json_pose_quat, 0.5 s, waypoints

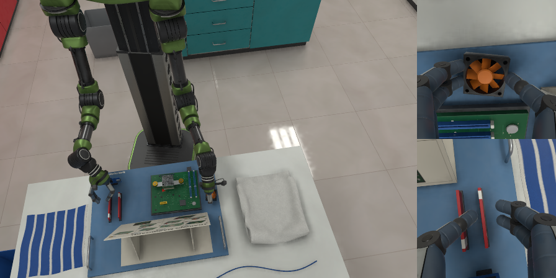R 646 -78 884, 51 1 -86, 19 -98 10, 24, tips 0 -20 145, 12 20 146, -12 20 147. L 539 422 784, -1 9 -100, 100 7 0, 49, tips 0 32 144, 12 -35 146, -12 -35 146. Base. Camera 1184 506 2247, -55 -7 -83, -9 100 -3
{"right": {"position": [0.646, -0.078, 0.884], "rotation": [0.023, 0.958, 0.104, 0.265], "gripper": 0.024, "thumb": [0.000, -0.020, 0.145], "index": [0.012, 0.020, 0.146], "middle": [-0.012, 0.020, 0.147]}, "left": {"position": [0.539, 0.422, 0.784], "rotation": [0.033, -0.682, -0.730, -0.028], "gripper": 0.049, "thumb": [0.000, 0.032, 0.144], "index": [0.012, -0.035, 0.146], "middle": [-0.012, -0.035, 0.146]}, "base": [0.000, 0.000, 0.000]}

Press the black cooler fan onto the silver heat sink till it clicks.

{"right": {"rotation": [0.024, 0.958, 0.105, 0.265], "gripper": 0.023, "thumb": [0.000, -0.021, 0.145]}, "left": {"position": [0.524, 0.333, 0.852], "rotation": [0.026, -0.863, -0.503, -0.039], "gripper": 0.035, "thumb": [0.000, 0.002, 0.134], "index": [0.012, -0.008, 0.139], "middle": [-0.012, -0.008, 0.139]}}
